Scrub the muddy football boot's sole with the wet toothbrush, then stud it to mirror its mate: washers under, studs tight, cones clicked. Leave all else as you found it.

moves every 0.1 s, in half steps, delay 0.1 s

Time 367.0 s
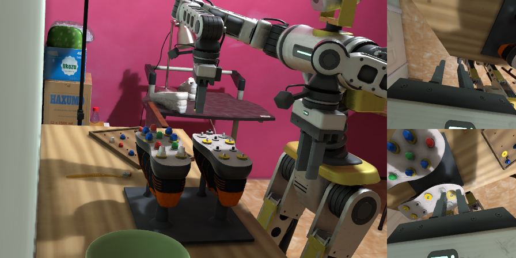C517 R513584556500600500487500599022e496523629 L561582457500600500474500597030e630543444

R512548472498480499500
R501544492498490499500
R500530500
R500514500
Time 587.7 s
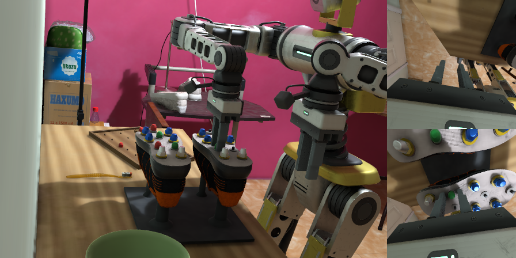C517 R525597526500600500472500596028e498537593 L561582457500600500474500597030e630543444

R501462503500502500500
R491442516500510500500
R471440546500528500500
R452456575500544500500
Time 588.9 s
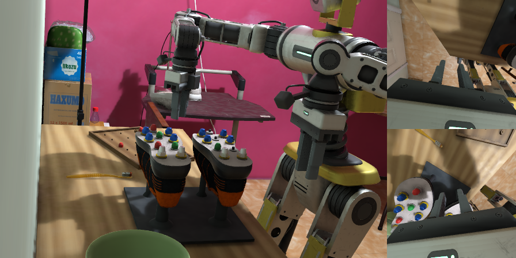C517 R497593570500600500553500585028e497536640 L561582457500600500474500597030e630543444

R440544594500552500500
R442544595500552500500
R442544593500550500500
R442544595500550500500
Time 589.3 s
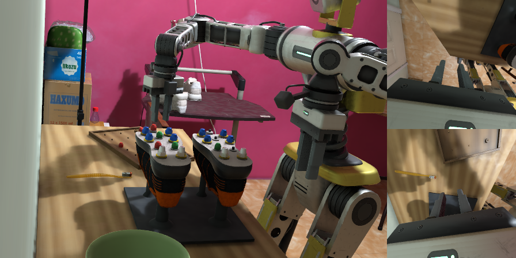C517 R484603591500600499582500557028e506539658 L561582457500600500474500597030e630544444

R442544595502552501500
R440544594502552501500
R441544592500550500500e522500525
R442544595500550500500
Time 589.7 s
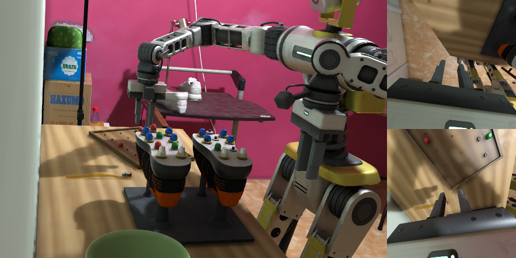C517 R471613612500600500598500521028e513542668 L561582457500600500474500597030e630544444

R442544595499552502500
R444544589500550500500
R447542582502546501500
R459544565502538501500
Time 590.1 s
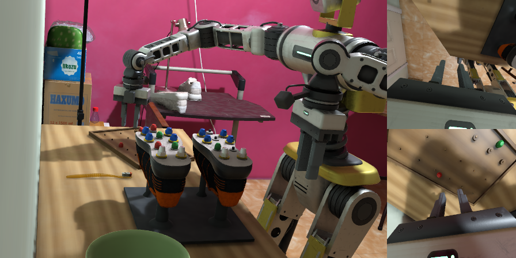C517 R458623632501600499598499483028e515544670 L561582457500600500474500597030e630543444

R476548540499526502500
R488548517499516502500
R496538505
R498524499
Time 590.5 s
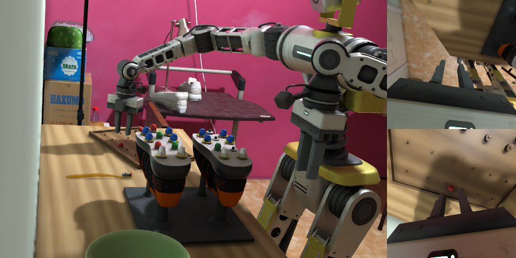C517 R454633640500600499594500465028e514547668 L561582457500600500474500597030e630543444

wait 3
R500500500
hold
hold
R501518498503488499500
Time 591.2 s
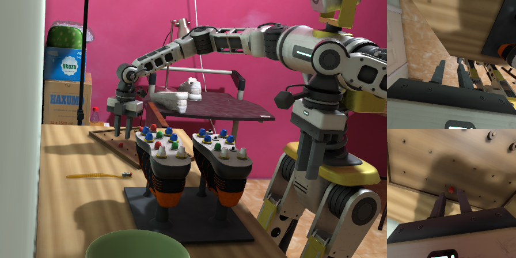C517 R453635640500600499594500465028e513548667 L561582457500600500474500597030e630543444

R499536497503478499500
R498538499500484500500
R499530502
R500516500
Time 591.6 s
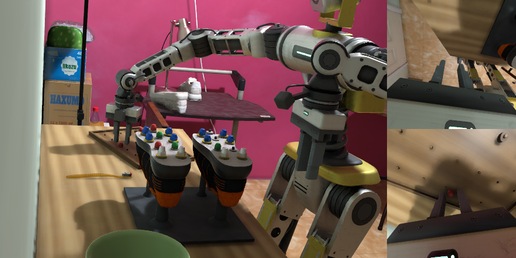C517 R453641640500600500597500475028e512551665 L561582457500600500474500597030e630543444

hold
hold
R500500500500500500471
hold
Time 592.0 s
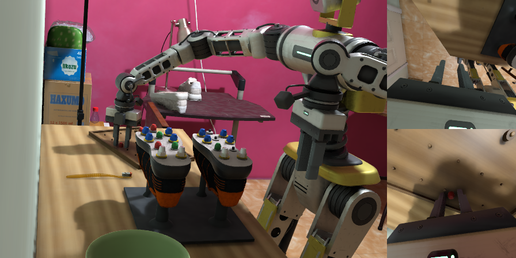C517 R453643640500600500597500476028e511552664 L561582457500600500474500597030e630543444

hold
hold
R500494500
R500472500
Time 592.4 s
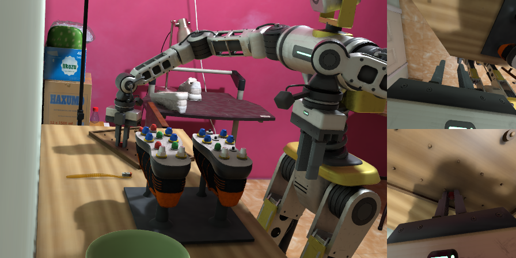C517 R453643640500600500597500476014e511552664 L561582457500600500474500597030e630543444

R504446495500498500500
R519426476501482498500
R536420452501464498500
R548428434500456500500
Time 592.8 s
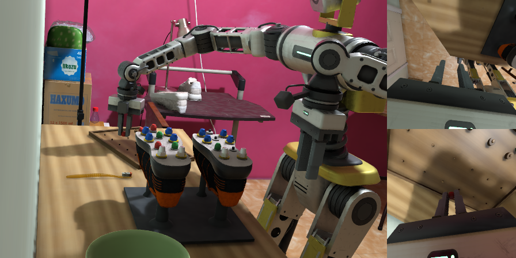C517 R456630636500600500599500485014e514548668 L561582457500600500474500597030e630543444

R556440422500454500500e505476509
R560446417501454498500
R560446417501454498500
R560446417499454497500
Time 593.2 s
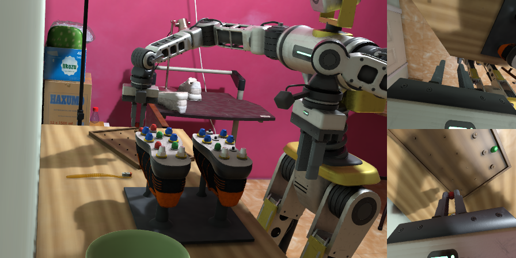C517 R468616619499600501598501520014e516542671 L561582457500600500474500597030e630543444

R562446418499454497500
R561446415500456500500
R561446415500456500500
R560446417499454497500e465482459
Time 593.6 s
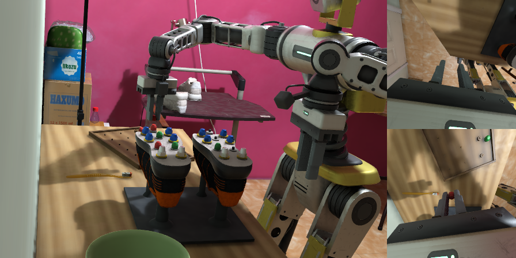C517 R482604601499600500585501552014e512540667 L561582457500600500474500597030e630543444

R560446417499454497500e464476447
R560448417500456500500
R561450415500456500500
R562456413499454497500
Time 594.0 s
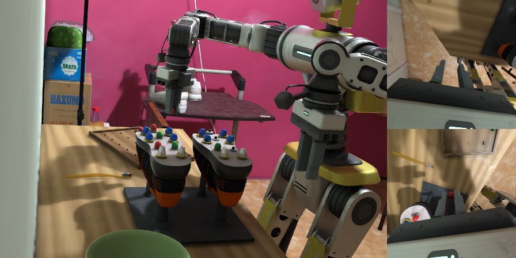C517 R495592583499600500563500578014e505536656 L561582457500600500474500597030e630543444

R564462412501454498500
R565470410500456500500
R567478407498456499500e476480394
R568486408498456499500e484482391
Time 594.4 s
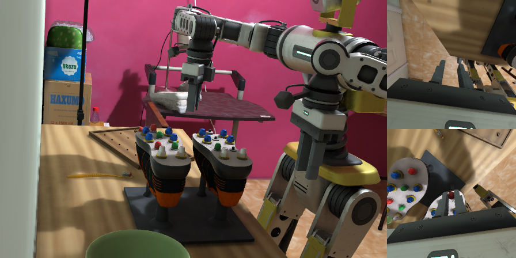C517 R510585563500600501532500595014e497532637 L561582457500600500474500597030e630543444

R567492407498456499500e493492386
R567498407498454499500e502496385
R568504408500454500500
R563510416500458500500
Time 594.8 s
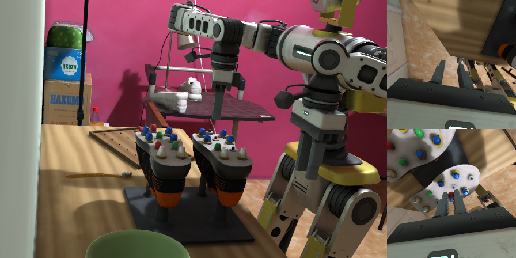C517 R525583543500600500498500600014e495529612 L561582457500600500474500597030e630543444

R553518429498464499500
R533532453498476499500
R514544478498486499500
R503540493
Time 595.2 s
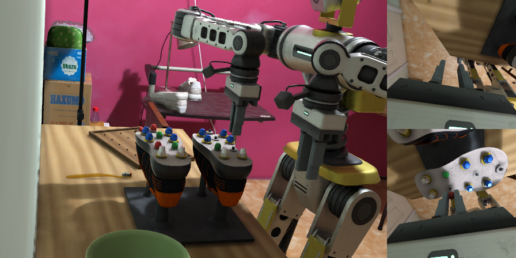C517 R535589530500600501474499597014e499532593 L561582457500600500474500597030e630543444

R500528500
R499514502
hold
hold
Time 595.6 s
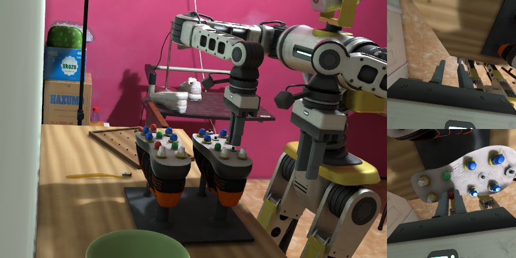C517 R535594529500600500473500596014e499535592 L561582457500600500474500597030e630543444

R500500500
R500504500500498500500
R498506499
R498508499
R500510500
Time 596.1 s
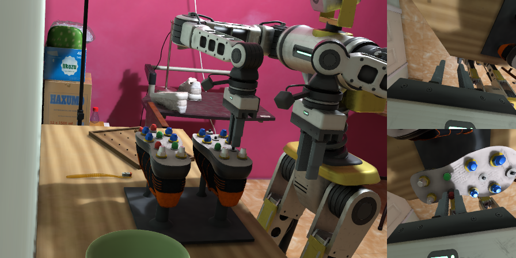C517 R535595529500600500472500596014e499536592 L561582457500600500474500597030e630543444

R500510500
R500510500
R500510500
R500510500
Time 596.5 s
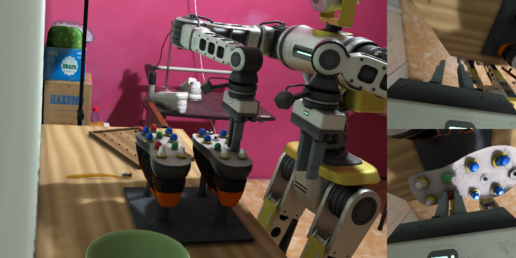C517 R535597529500600500472500596014e499537592 L561582457500600500474500597030e630543444

R500514500
R500518500
R500500500
hold
